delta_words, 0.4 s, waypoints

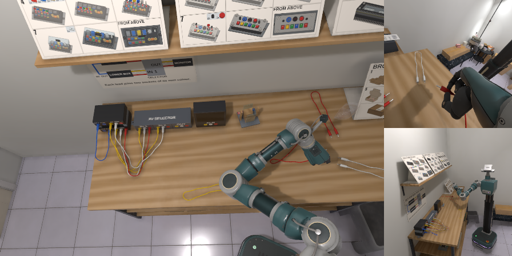R 441 1117 362, 32 93 19, 52 0 -85, 1, tips 18 35 106, 19 56 108, 7 45 63, -10 43 56, -22 42 51. Base. Camera 1276, -9 91 42, 100 10 0

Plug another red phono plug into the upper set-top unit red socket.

R up 52 close 1t501505498i500495498m500500501r500500500l501500501 B500500500
